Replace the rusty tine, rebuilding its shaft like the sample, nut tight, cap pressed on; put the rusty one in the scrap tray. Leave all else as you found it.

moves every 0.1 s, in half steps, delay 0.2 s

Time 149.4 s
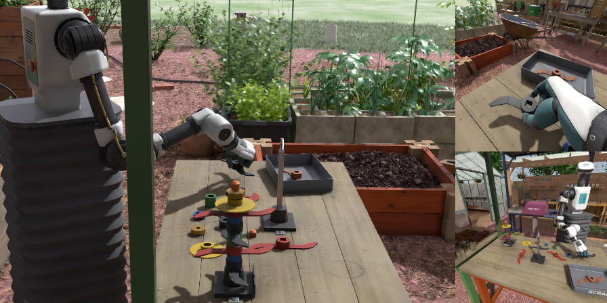C518 R511680780484587547595499532019t515523624i515570625m507543567r490540560l479540554e421654721

R563406475500496500500t502520495i503481495m500501498
R563404475500496500500r500501498l500501499
R561406474500496500500m500501499l500501499
R561406474i503480494r499501499
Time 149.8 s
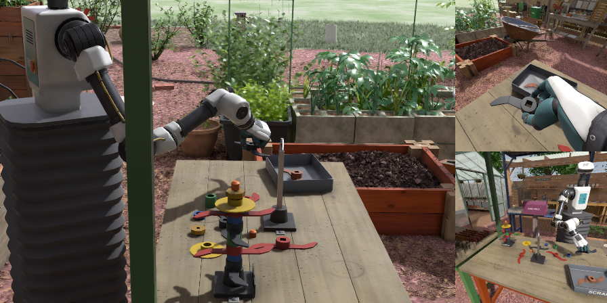C518 R523662775482587547594500535018t515523624i515569625m507544563r490541557l478541552e436648716

R561406474500496500500
R560406475
R561404474500496500500
R558408474
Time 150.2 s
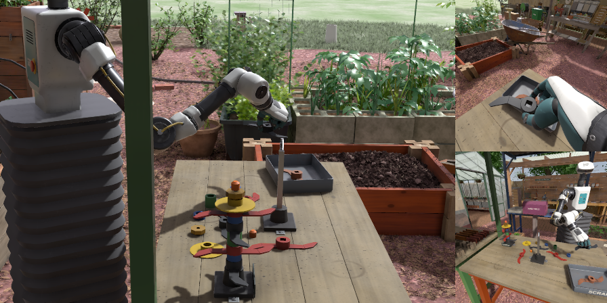C518 R535645770481587546593500538019t515523624i515569625m507545563r490542556l478542551e450637713

R557410475500496497500
R548422478
R536438485
R520460492
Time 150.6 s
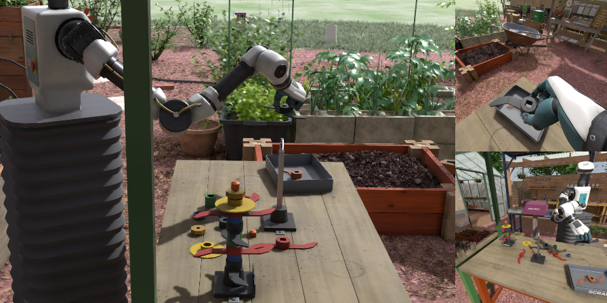C518 R547628765480587546592500540019t515523624i515569625m507545563r490542556l478542551e463625716

R507478496500500500500
hold
Rt503520495r500501500
hold
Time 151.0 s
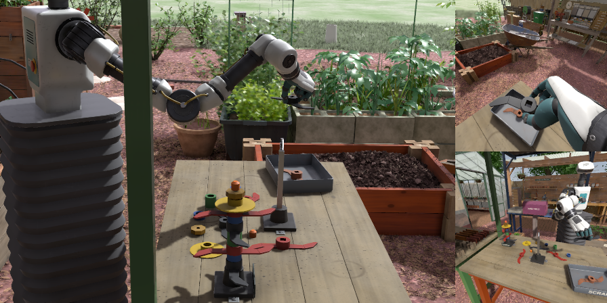C518 R552622763480587546592500540019t515523624i515569625m507545563r490542556l478542551e468618718

hold
hold
R496494501
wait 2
B500499496
B499496484
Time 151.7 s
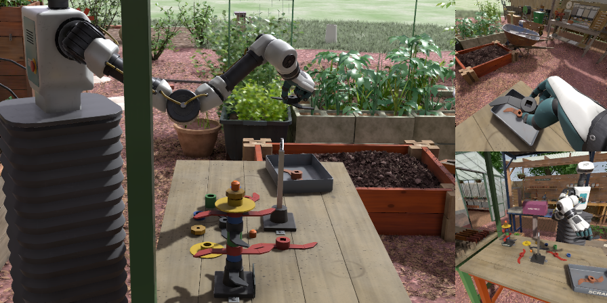C518 R552622763480587546592500540019t515523624i515569625m507545563r490543556l478542551e468618718

B497492466
B495488450
B494485438
B494484432
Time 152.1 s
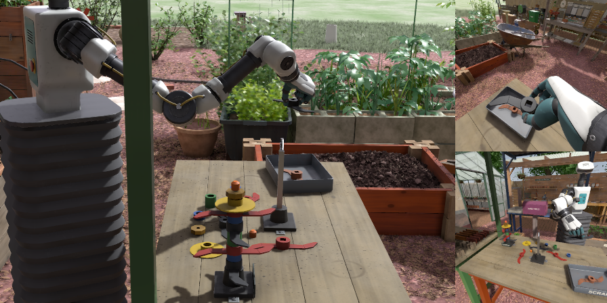C518 R551622750483587547594500534019t515523624i515569625m507545563r490543556l478542551e466618712

B494484433
B494485437
Rt504520495 B495487447
R496494507 B496491462
